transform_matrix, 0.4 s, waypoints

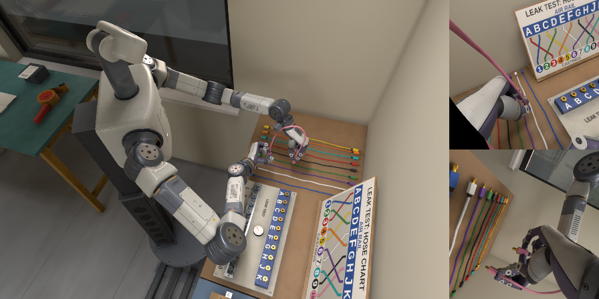R 530 -74 164, 96 7 -27, -7 100 0, 2, tips 20 34 106, 22 57 107, 6 45 62, -10 43 56, -22 42 51. L 618 -110 140, -21 -32 -92, -84 54 1, 0, tips 14 -39 125, 16 -55 127, 6 -44 66, -10 -42 58, -21 -41 53. Base. Camera 274 -762 1203, 5 59 -81, 98 -19 -8
right matrix: -0.271 -0.069 0.960 0.530 -0.020 0.998 0.067 -0.074 -0.962 -0.001 -0.272 0.164; gripper: 0.002; thumb: 0.020 0.034 0.106; index: 0.022 0.057 0.107; middle: 0.006 0.045 0.062; ring: -0.010 0.043 0.056; little: -0.022 0.042 0.051
left matrix: -0.501 -0.839 -0.212 0.618 -0.777 0.544 -0.317 -0.110 0.381 0.005 -0.924 0.140; gripper: 0.000; thumb: 0.014 -0.039 0.125; index: 0.016 -0.055 0.127; middle: 0.006 -0.044 0.066; ring: -0.010 -0.042 0.058; little: -0.021 -0.041 0.053
base: 0.000 0.000 0.000

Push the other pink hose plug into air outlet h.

right matrix: -0.271 -0.070 0.960 0.529 -0.019 0.998 0.067 -0.076 -0.962 0.000 -0.272 0.164; gripper: 0.000; thumb: 0.022 0.046 0.100; index: 0.021 0.044 0.099; ring: -0.011 0.044 0.054
left matrix: -0.504 -0.838 -0.208 0.618 -0.776 0.546 -0.317 -0.111 0.379 0.001 -0.925 0.141; thumb: 0.016 -0.048 0.122; index: 0.018 -0.045 0.123
base: 0.000 0.000 -0.194
